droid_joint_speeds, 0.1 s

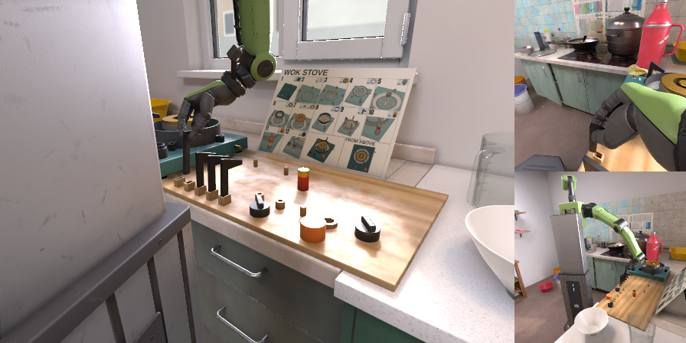R joints -60 50 56 60 80, 38 -469 944, 13 57 -81, 98 -20 2, 3, tips 15 37 124, 24 54 125, 6 55 125, -10 42 56. Torso joints 931. Base. Camera -321 99 1097, 31 -88 -35, -95 -32 -2

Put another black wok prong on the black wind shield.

[0.05, 0.03, -0.09, 0.07, 0.11, 1.00, 0.000, 0.000, 0.000, 0.000, 0.000, 0.000, 0.000, 0.000, 0.000, 0.000, 0.000, 0.000, 0.000, 0.000, 0.000, 0.00]
